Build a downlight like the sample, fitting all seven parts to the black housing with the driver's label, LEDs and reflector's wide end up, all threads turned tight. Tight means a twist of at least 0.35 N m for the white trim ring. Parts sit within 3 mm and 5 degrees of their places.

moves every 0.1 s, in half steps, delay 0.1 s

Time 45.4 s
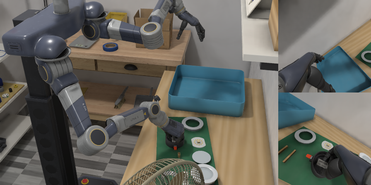C532 R538750546499597523600502493012t515528624i515566625m507543572r490542564l478540558e457695477 L563669644500600500403500523096t515512623i521394624m504394625r487393622l472396602e513641587

R500500500r500499501l501499501
R502498499t500497500
R500492500r500499501
R500488500l500500501
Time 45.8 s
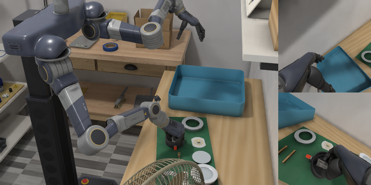C532 R538750545499597523600502493015t515526624i515568625m506543574r490541565l479539559e457694478 L563669644500600500403500523096t515512623i521394624m504394625r487393622l472396602e513641587

R500486500
R498484501
hold
hold
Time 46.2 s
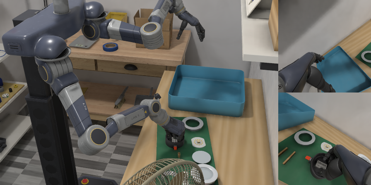C532 R538747546499597523600502493016t515525624i515568625m506543574r490540566l478539559e458694477 L563669644500600500403500523096t515512623i521394624m504394625r487393622l472396602e513641587

hold
R498484501
R504468501t501504500i500497500
R527462500493498498500t501504499i500497499e540468502
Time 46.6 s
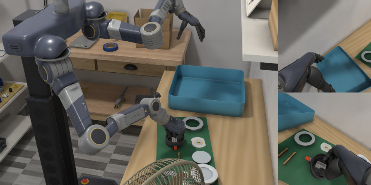C532 R538745546499597523600502493016t515525624i515568625m506543574r490540566l478539559e458693477 L563669644500600500403500523096t515512623i521394624m504394625r487393622l472396602e513641587

R554466499485494499500t500503500i499498500
R580478501480492498500t500502500i500498500
R594494503477492499500t500506499i500494499m500500498r500501498l501500498
R585508502479492499500t500501500i500499500m500501500r500501500l501500500e568462554
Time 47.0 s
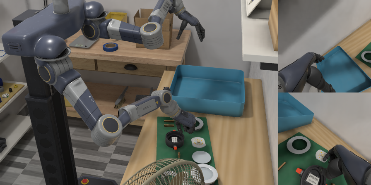C532 R552739545499599512600501498010t515529624i515565625m506543574r490540566l478539559e470685480 L563669644500600500403500523096t515512623i521394624m504394625r487393622l472396602e513641587

R566518502484494497500t500504499i500495499m500501500r500500499l500500499e549472547
R540524500489496497500t500497501i500502501m500500502r500500501l500499501
R518524498
R505514496m500500501r500500501l500500501
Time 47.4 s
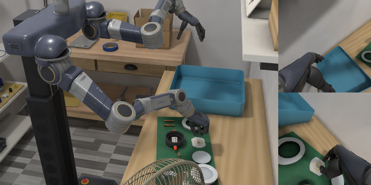C532 R565744545499600501600501502007t515531624i516563625m506543574r490540565l479539559e481679490 L564669644500600500403500523096t515512623i521394624m504394625r487393622l472396602e513641587

R497504499499500498500
hold
hold
R497500499
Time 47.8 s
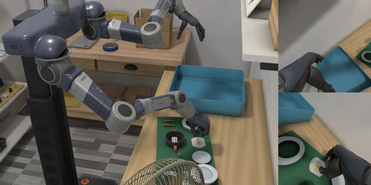C532 R566745545500600500600500502010t515529624i516564626m506543574r490540566l478539560e482680491 L563669644500600500403500523096t515512623i521394624m504394625r487393622l472396602e513641587

hold
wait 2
R497516499
R498532501499498498500
R498534501
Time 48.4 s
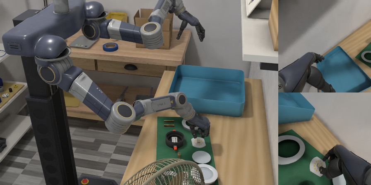C532 R566748545500600500600500502010t515529624i516564626m506543574r490540566l478539560e481680492 L563669644500600500403500523096t515512623i521394624m504394625r487393622l472396602e513641587

R497526499t500505500i500495500
R497516499t500506500
R498506501i500494500
Rt500501500i501494500
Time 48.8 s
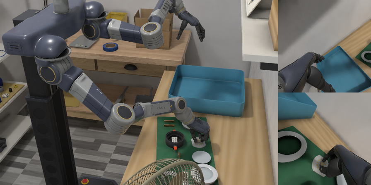C532 R566752545501600500600499503005t515532625i516560626m506543574r490540566l478539560e481683493 L563669644500600500403500523096t515512623i521394624m504394625r487393622l472396602e513641587

Ri501494500
Ri501493500
Rt500506498i500495498m500500499
Rt501512497i501493497m500500497r500500497l501500497
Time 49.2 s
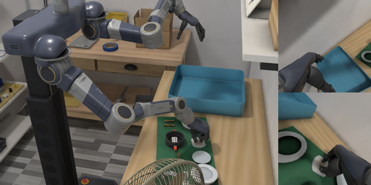C532 R566752545501600500600499503003t515532625i516556627m506544574r490540566l478539560e481683494 L563669644500600500403500523096t515512623i521394624m504394625r487393622l472396602e513641587

Ri501493496
R496498499i502492497m500500497r500500497
R496484499i502491497m500500497r500500497l501500498
R491464499m500500497l501500498
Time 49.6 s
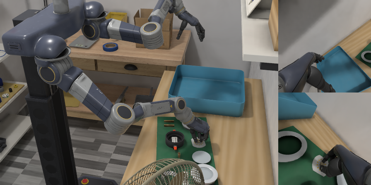C532 R566752545500600500600500503001t515534624i516557626m506544571r490540563l479539557e481683493 L563669644500600500403500523096t515512623i521394624m504394625r487393622l472396602e513641587

R475442500500502500500e497482472
R452432501500504500500m500500497r500500497l500500498e490482461
R423442502500506500500e475498455
R400462503500508500500m500500497r500501497l500500498e464514459
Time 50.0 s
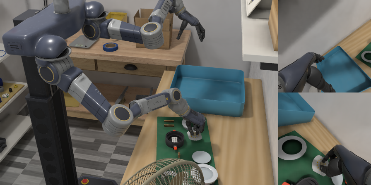C532 R559740545501600500600499501001t515534625i517557626m506544567r490540560l479539554e479680487 L564669644500600500403500523096t515512623i521394624m504394625r487393622l472396602e513641587

R403492504501508502500e461524471
R422516504501506502500m500500497l500501498e465526484
R451530503r499501498e477522495
R475530502
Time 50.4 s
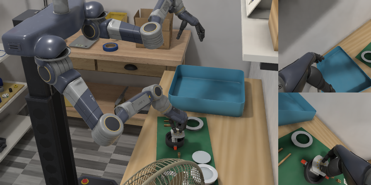C532 R540740546501600500600499496001t515534625i517557626m506544564r490541557l479540552e471685480 L563669644500600500403500523096t515512623i521394624m504394625r487393622l472396602e513641587

R489518499m500501499r500501499l500501499
hold
hold
hold
hold
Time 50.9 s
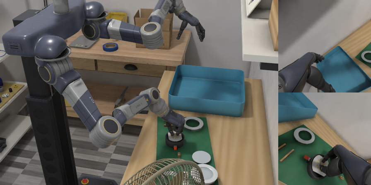C532 R539743546501600500600499496001t515534625i517557626m506545563r490542556l478541551e469687480 L564669644500600500403500523096t515512623i521394624m504394625r487393622l472396602e513641587

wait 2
R498510501499508498500
R498522501499512498500
R498522501499508498500
R497516499t501507498i500493498r499501500
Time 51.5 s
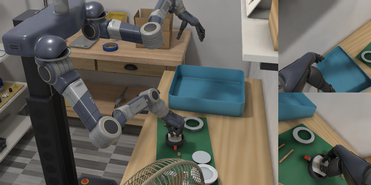C532 R539745546501600500600499491001t515534625i517557626m506545563r490542556l478541551e468689482 L563669644500600500403500523096t515512623i521394624m504394625r487393622l472396602e513641587

R497510499t500502499i500497499r500501500
Rt500499500i500501500r500499500
Rt500498500i500502500r500499500
Rt500497500i500503500
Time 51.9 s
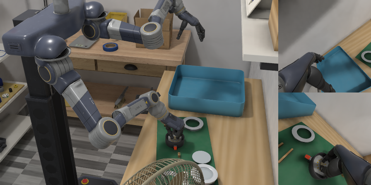C532 R539748546502600500599498490003t515533625i516557626m506545563r490542556l478541551e468690482 L563669644500600500403500523096t515512623i521394624m504394625r487393622l472396602e513641587

Rt500496500i500504500
Ri499506500m500498503r500500503l500500503
Rm500497505r500499503l500499503
Rm500500506r500499507l501498506
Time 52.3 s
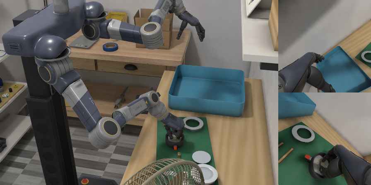C532 R539748546502600500599498490009t515529625i516562626m506544564r490542557l478541551e468690482 L563669644500600500403500523096t515512623i521394624m504394625r487393622l472396602e513641587

R498498501m500500504l500499504
R497488499l500500503
R497478497500498500500t500497500i499502500m500500502r500500502l500500502
R496476489500494500500t500489500i499511500m500500502r500500502
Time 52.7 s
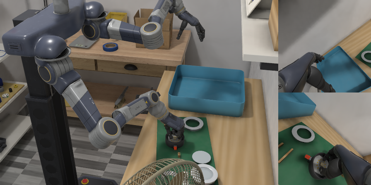C532 R539747546502600500599498490010t515529625i515565626m506543569r490541563l478540557e468690482 L564669644500600500403500523096t515512623i521394624m504394625r487393622l472396602e513641587

R493476479500488500500t500481500i500518499m500500502r500500502e493480471
R491478465500482500500t500476500i500524499m500500502l501500501e484474457
R489480453500476500500t500477500i500522500m500501503
R488484443500468500500
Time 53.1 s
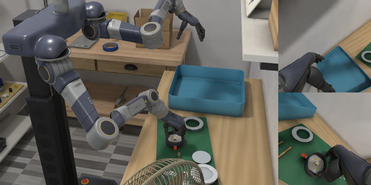C532 R538742541502600500600498498037t515511625i515583626m506543572r490540566l478539559e466686476 L564669644500600500403500523096t515512623i521394624m504394625r487393622l472396602e513641587

R487490435500464500500
R486492429501462502500e461442439
R483494428501460502500e469428443
R485496427501458502500e473424450
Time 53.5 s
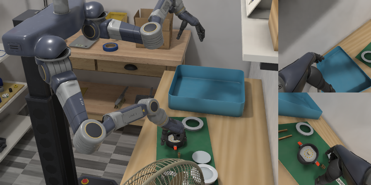C532 R535740528501600500597499524060t515496625i515597626m506544574r490541566l479539559e456677463 L563669644500600500403500524096t515512623i521394624m504394625r487393622l472396602e513641587

R485500427499460503500e479428461
R487500428498462501500
R488502430500462500500
R487504433500462500500
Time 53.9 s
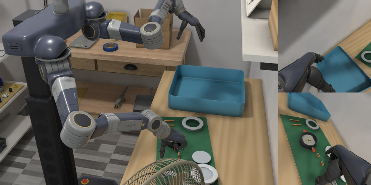C532 R532740511500600499585500552060t515496625i515597626m506544574r490541566l479539559e451662454 L563669644500600500403500523096t515512623i521394624m504394625r487393622l472396602e513641587

R485506435500462500500
R486510444500466500500
R489512453500470500500
R491512465500476500500e504516507
